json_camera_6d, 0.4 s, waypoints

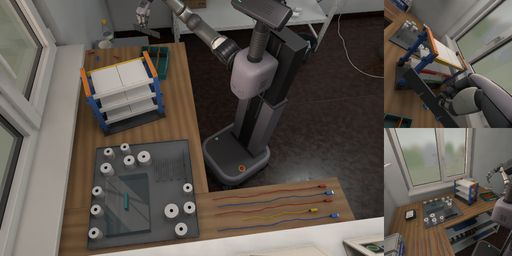R -240 -523 1367, -6 65 75, -46 65 -60, 0, tips 12 35 104, 19 44 105, 5 44 105, -9 37 47. Base. Camera 1207, 0 -54 -84
{"arm": {"position": [-0.240, -0.523, 1.367], "rotation": [0.884, 0.384, -0.265, -0.463, 0.651, -0.602], "gripper": 0.000, "thumb": [0.012, 0.035, 0.104], "index": [0.019, 0.044, 0.105], "middle": [0.005, 0.044, 0.105], "ring": [-0.009, 0.037, 0.047]}, "base": [0.000, 0.000, 0.000]}

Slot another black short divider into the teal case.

{"arm": {"position": [-0.247, -0.503, 1.528], "rotation": [0.986, 0.135, -0.098, -0.166, 0.728, -0.665], "gripper": 0.000, "thumb": [0.018, 0.069, 0.082], "index": [0.015, 0.025, 0.095], "middle": [0.003, 0.024, 0.092], "ring": [-0.008, 0.037, 0.047]}, "base": [0.000, 0.000, 0.000]}
